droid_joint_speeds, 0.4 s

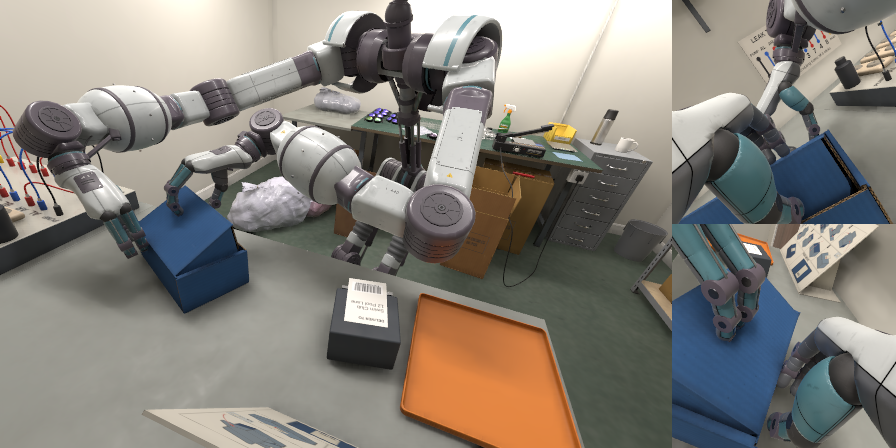R joints 91 22 -61 55 99 -84 -60, 832 -68 83, -20 0 -98, 0 100 0, 32, tips 21 32 153, 30 84 154, 6 84 154. L joints 80 27 -76 118 1 -92 78, 702 -51 132, 41 0 -91, -91 -2 -41, 55, tips 21 -21 153, 30 -96 154, 6 -97 154. Torso joints 472. Base. Camera 918 604 491, -62 -59 -51, -72 69 9

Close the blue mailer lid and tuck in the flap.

[0.00, 0.00, 0.00, 0.01, 0.00, 0.00, 0.01, 0.73, 0.000, 0.000, 0.000, 0.000, 0.000, 0.000, 0.000, 0.000, 0.000, 0.01, -0.04, 0.15, -0.02, 0.42, -0.11, -0.12, 0.53, -0.001, 0.010, 0.000, 0.000, -0.007, 0.000, 0.000, -0.005, 0.000, 0.000, 0.000, 0.000, 0.000]
